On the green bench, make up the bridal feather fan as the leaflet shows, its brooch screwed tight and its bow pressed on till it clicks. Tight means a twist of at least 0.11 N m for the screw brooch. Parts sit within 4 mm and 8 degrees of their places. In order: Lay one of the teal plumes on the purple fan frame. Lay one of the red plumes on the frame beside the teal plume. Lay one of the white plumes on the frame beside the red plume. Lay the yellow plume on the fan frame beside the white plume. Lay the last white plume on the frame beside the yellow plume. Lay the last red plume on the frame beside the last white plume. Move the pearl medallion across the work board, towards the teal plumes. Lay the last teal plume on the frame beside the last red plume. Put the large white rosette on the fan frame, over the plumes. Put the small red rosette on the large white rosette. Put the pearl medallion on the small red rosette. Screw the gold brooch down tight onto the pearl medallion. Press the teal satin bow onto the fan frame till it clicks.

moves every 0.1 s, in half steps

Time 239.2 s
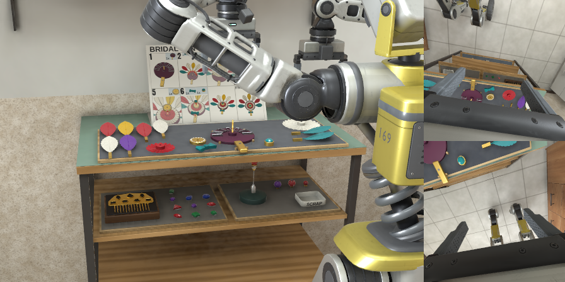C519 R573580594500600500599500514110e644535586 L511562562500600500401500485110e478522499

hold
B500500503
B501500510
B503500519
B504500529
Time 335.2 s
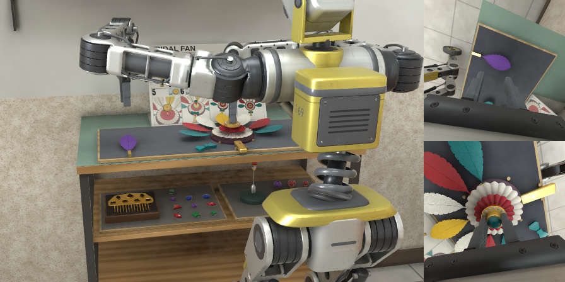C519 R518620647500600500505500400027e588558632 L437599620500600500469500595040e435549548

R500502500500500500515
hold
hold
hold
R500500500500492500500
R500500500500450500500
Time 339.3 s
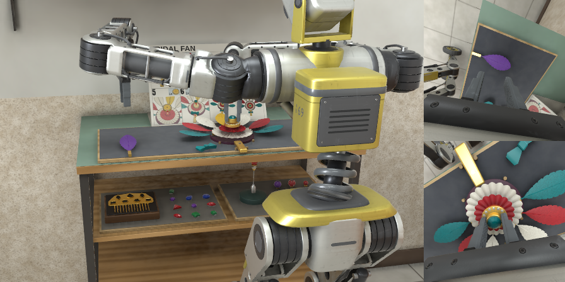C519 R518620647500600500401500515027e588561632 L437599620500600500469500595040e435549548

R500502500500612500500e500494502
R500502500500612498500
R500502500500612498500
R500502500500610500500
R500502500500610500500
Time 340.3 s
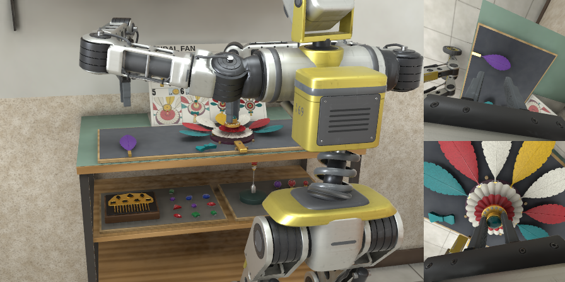C519 R518620647500600500564500577027e588560632 L437599620500600500469500595040e435549548

R500502500500612500500e500496500
R500502500500612500500
R500502500500610500500
R500502500500610500500e500496500 Le500502500
R500502500500612500500
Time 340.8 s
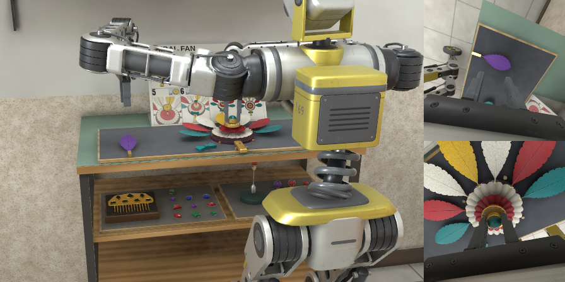C519 R518620647500600500598500482027e588560632 L437599620500600500469500595040e435549548

R500502500500612500500
R500502500500612500500e500496500 Le500502500
R500502500500612500500
R500502500500612500500
R500502500500604500500e500496500 Le500502500
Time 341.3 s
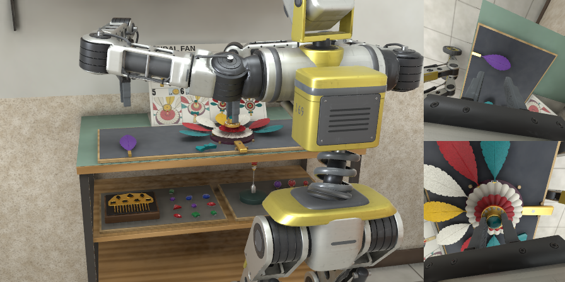C519 R518620647500600500532500405027e588559632 L437599620500600500469500595040e435549548

R500502500500564500500
R500502500500522500500
hold
hold
R500502500500498500515
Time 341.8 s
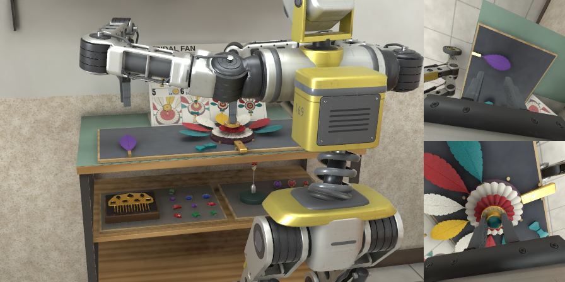C519 R518620647500600500504500400027e588559632 L437599620500600500469500595040e435549548

hold
hold
hold
R500498500500492500500
R500500500500450500500
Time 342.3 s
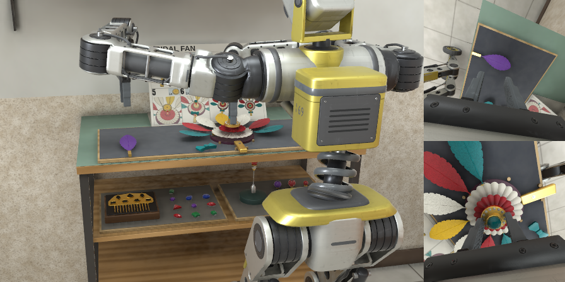C519 R518620647500600500507500400042e588559632 L437599620500600500469500595040e435549548

R500500500500406500500
R500500500500386500500e498500500
R500500500500382500500
R500500500500382500500
R500500500498382500500
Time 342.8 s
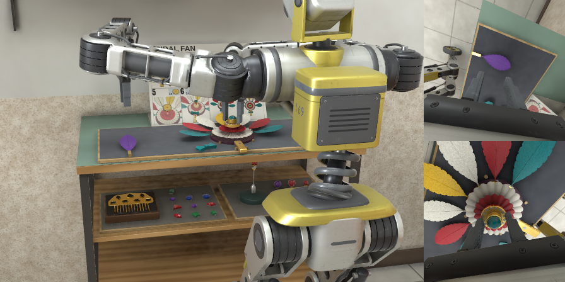C519 R518620647500600500588500453042e588560632 L437599620500600500469500595040e435549548

R500500502500382500500e500500502
R500500500500382500500
R500500500500382500500
R500500500500382500500e502502502
R500500500500382500500
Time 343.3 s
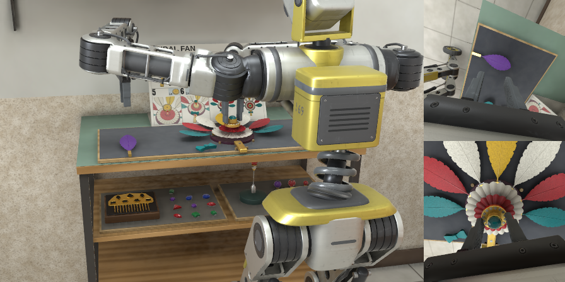C519 R518620647500600500581500559042e588561632 L437599620500600500469500595040e435549548

R500500500500382500500e500498502
R500500500498382500500
R500500500500382500500
R500500500500382500500e500500500
R500500500500382500500
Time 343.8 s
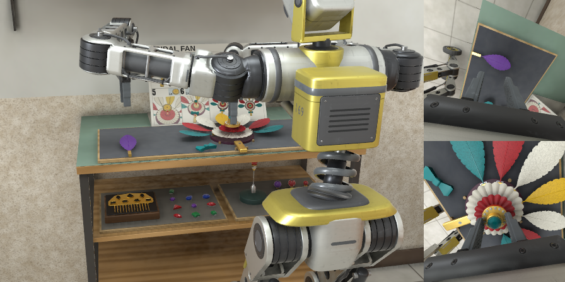C519 R518620647500600500482500598042e588561632 L437599620500600500469500595040e435549548

R500500500500382500500
R500500500500380500500e500500500
R500500500500380500500
R500500500500382500500
R500500500500382500500e500498500
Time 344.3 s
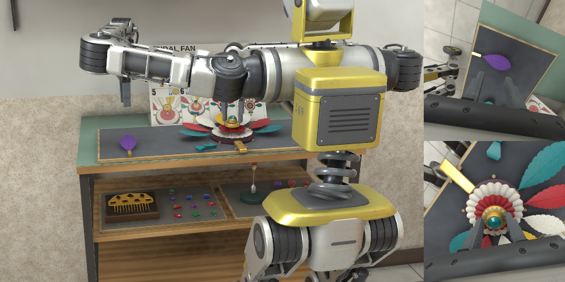C519 R518620647500600500403501526042e588562632 L437599620500600500469500595040e435549548

R500500500500382500500
R500500500500382502500
R500500500500388502500e502498502
R500500500500420500500
R500500500500454500478
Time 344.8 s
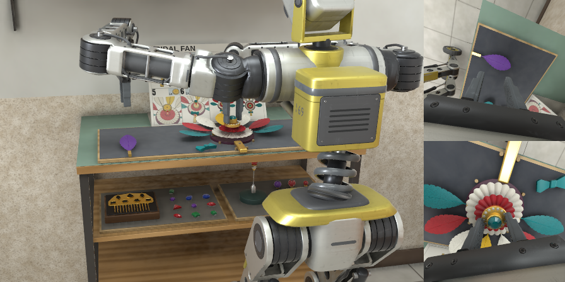C519 R518620647500600500426500432042e588561632 L437599620500600500469500595040e435549548

R500500500500480500500
hold
hold
R500500500500508500492
R500500500500548500500
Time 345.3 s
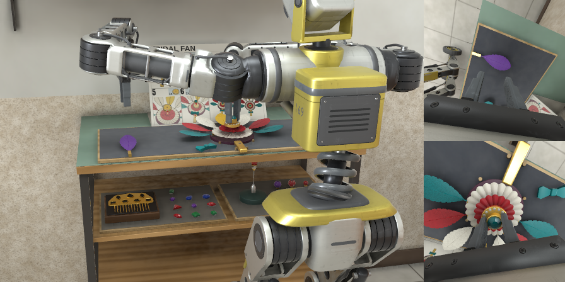C519 R518620647500600500431500428027e588561632 L437599620500600500469500595040e435549548

R500500500500590500500
R500500500500608500500e498494502
R500500500500610500500
R500500502500610500500
R500500500500612500500
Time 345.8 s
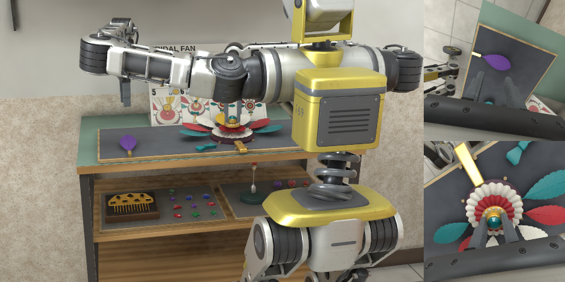C519 R518620647500600500401500515027e588561632 L437599620500600500469500595040e435550548

R500500500500612500500e498494502
R500500500500610498500
R500500500500612498500
R500500500500612500500
R500500500500612500500e500496502
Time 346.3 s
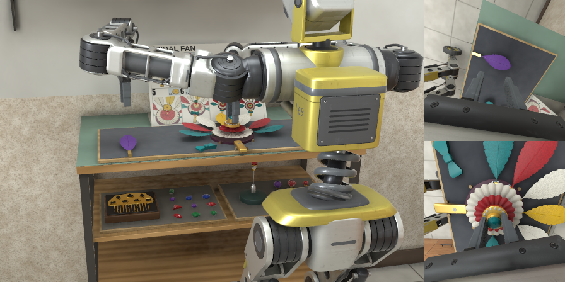C519 R518621647500600500465500593027e588561632 L437599620500600500469500595040e435549548

R500500500500612500500
R500500500500610500500
R500500500500610500500
R500500498500612500500e498496500 Le500500500
R500500498500612500500
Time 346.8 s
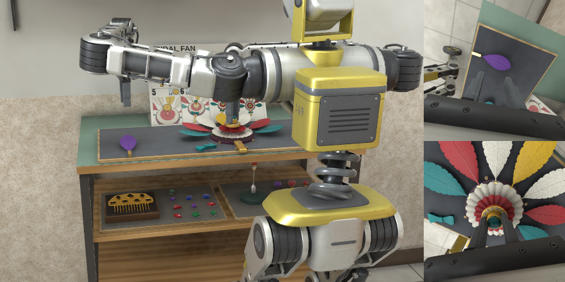C519 R518621647500600500564500577027e588561632 L437599620500600500469500595040e435549548

R500500498500612500500
R500500500500612500500e500496500
R500500500500610500500
R500500500500610500500
R500500500500612500500e500496500 Le500502500
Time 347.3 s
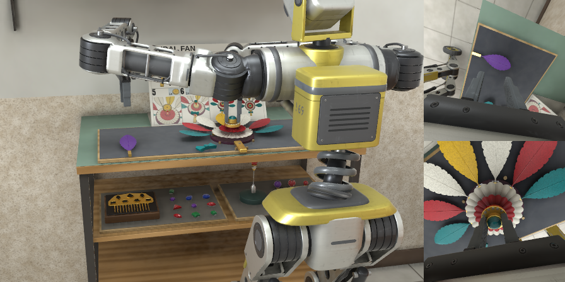C519 R518621647500600500598500482027e588560632 L437599620500600500469500595040e435549548

R500500500500612500500
R500500500500612500500
R500500500500612500500e500496500 Le500502500
R500500500500612500500
R500500500500604500500
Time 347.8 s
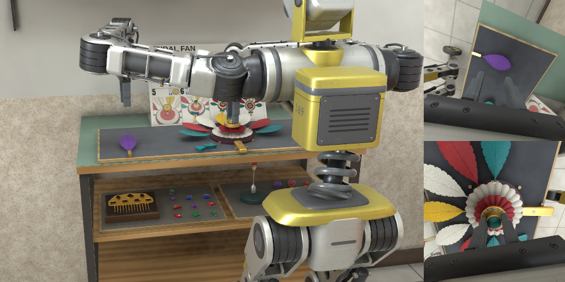C519 R518621647500600500533500405027e588559632 L437599620500600500469500595040e435549548

R500500500500564500500
R498500500500522500500
hold
hold
R500500500500500500515
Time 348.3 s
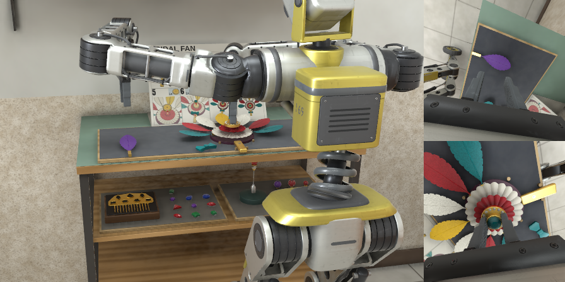C519 R518621647500600500504500400027e588560632 L437599620500600500469500595040e435549548

hold
hold
hold
R500500500500492500500
R500500500500450500500e500494500 Le500500498
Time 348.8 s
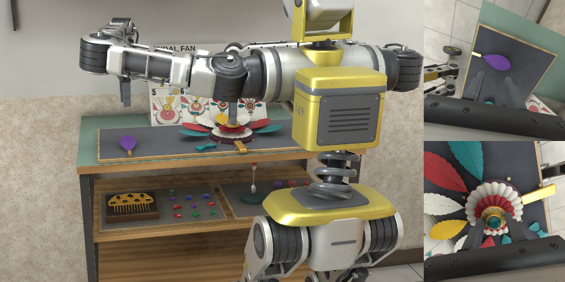C519 R518621647500600500507500400042e588560632 L437599620500600500469500595040e435549548

R500500500500406500500
R500500500500386500500
R500500500500382500500e500502500
R500500500500382500500
R500500500500382500500
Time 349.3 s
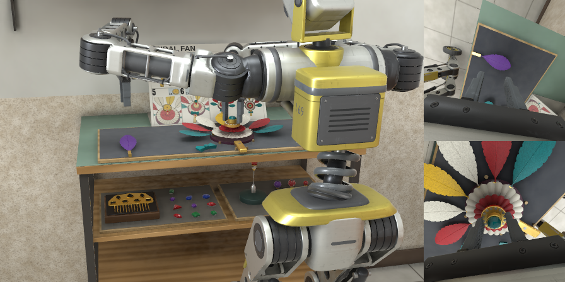C519 R518621647500600500588500453042e588560632 L437599620500600500469500595040e435549548

R500500500498382500500e500502502
R500500500498382500500
R500500500500380500500
R500500500500380500500e500500500
R500500500500382500500
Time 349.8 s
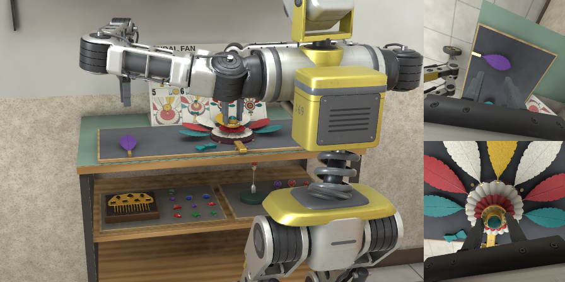C519 R518621647500600500586500550042e588561632 L437599620500600500469500595040e435549548

R500500500500382500500
R500500500500382500500e500498502
R500500500500382500500
R500498500500382500500
R500500500500382500500e502500500
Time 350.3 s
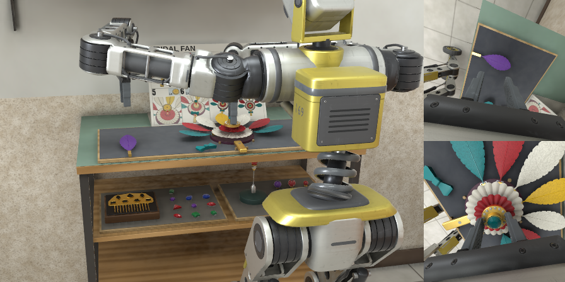C519 R518620647500600500481500598042e588561632 L437599620500600500469500595040e435549548

R500500500500382500500
R500500500500382500500
R500500500500382500500e500498502
R500500500500382500500
R500500500500382500500
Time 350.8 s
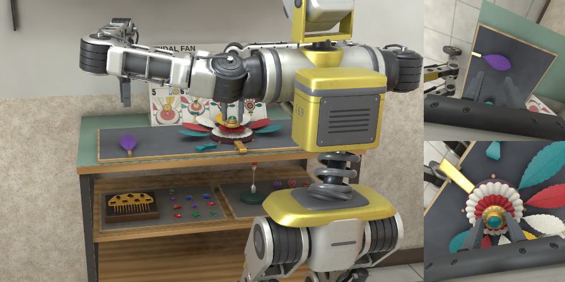C519 R518620647500600500403500526042e588561632 L437599620500600500469500595040e435550548

R500500500498382500500
R500500502500382500500e500496500
R500500500500388500500
R500498500500418500500
R500500500500454500478
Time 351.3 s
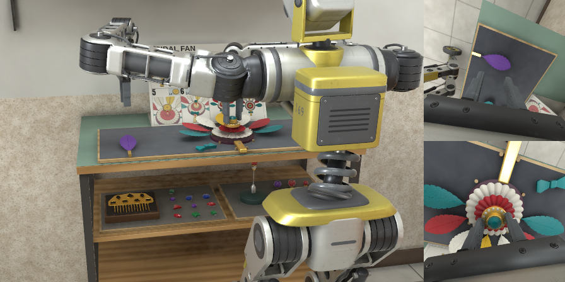C519 R518620647501600500426500432042e588562632 L437599620500600500469500595040e435549548

R500500500500480500500
hold
hold
R500500500500508500500
R500500500500548500492
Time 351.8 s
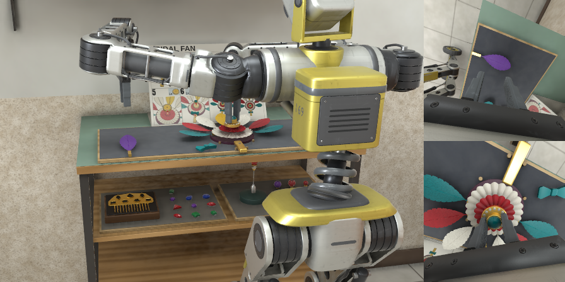C519 R518620647501600500431501427027e588562632 L437599620500600500469500595040e435549548

R500500500500590500500e502496500
R500500500500608500500
R500500500500610500500
R500500500500610500500e504496500
R500500500500612500500
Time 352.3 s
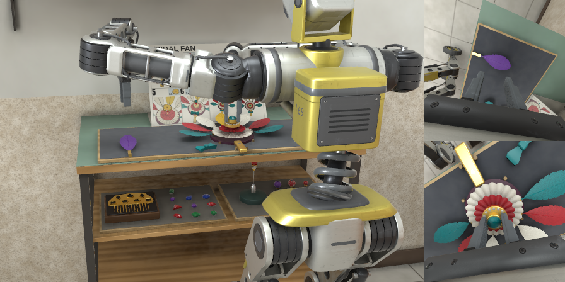C519 R518620647500600500401500514027e588561632 L437599620500600500469500595040e435549548

R500500500500612500500
R500500500502612500500
R500500500502612500500e500494502
R500500500500612500500
R500500500500610500500
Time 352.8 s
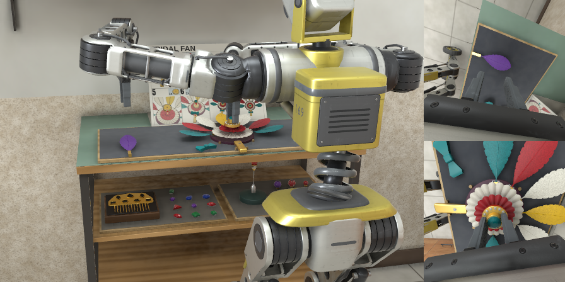C519 R518621647500600500465500594027e588561632 L437599620500600500469500595040e435550548

R500500500500610500500e500496502
R500500500500612500500
R500500500500612498500
R500500500500612498500
R500500500500612500500e500494500 Le500500502
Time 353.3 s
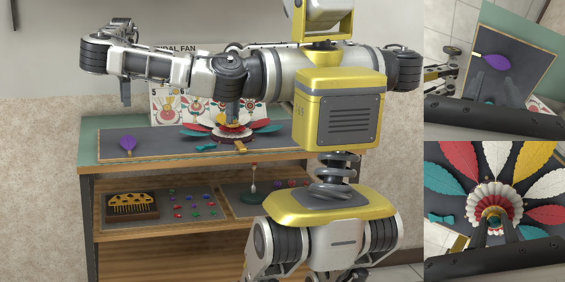C519 R518620647500600500564500577027e588561632 L437599620500600500469500595040e435549548

R500502500500612500500
R500500500500612498500
R500500500500612498500e498500500
R500502500500610500500
R500502500500610500500e500494500
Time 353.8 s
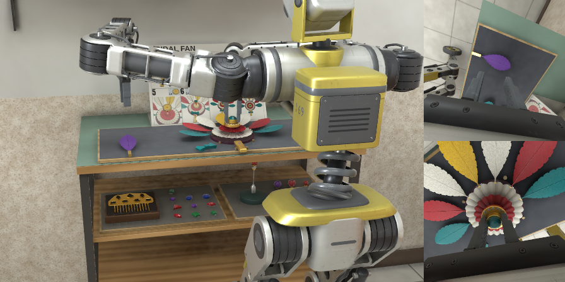C519 R518621647500600500598500482027e588561632 L437599620500600500469500595040e435549548

R500502500500612500500
R500502500500612500500
R500500500498612500500e498498500 Le502500500
R500500500498612500500
R500502500500604500500
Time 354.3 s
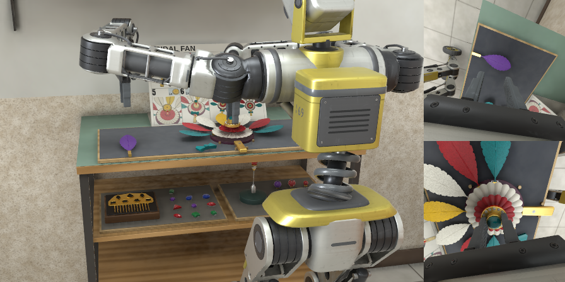C519 R518621647500600500532500405027e588559632 L437599620500600500469500595040e435549548

R500500500500564500500
R500500500498522500500
hold
R500502500500500500500
hold
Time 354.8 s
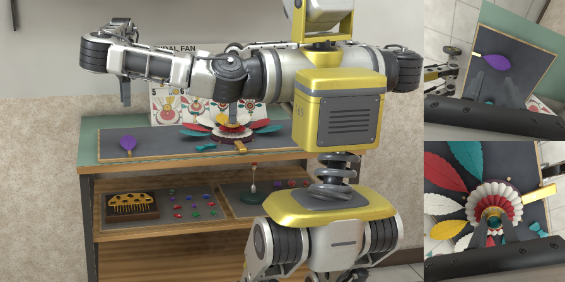C519 R518621647500600500504500400027e588560632 L437599620500600500469500595040e435549548

hold
R500500500500500500515
hold
hold
R500500500
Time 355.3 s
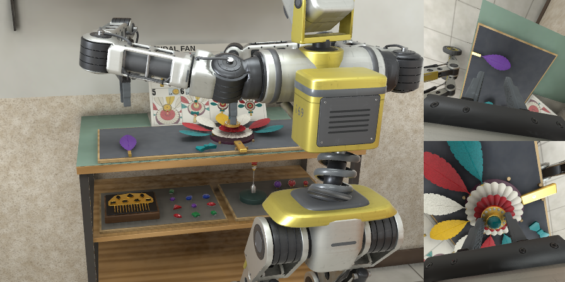C519 R518621647500600500504500400042e588560632 L437599620500600500469500595040e435549548

R500500500498492500500
R500500500498454500500e496498500
R500500500500412500500 Le498508500
R500500500502394500500
R500502500500390500500
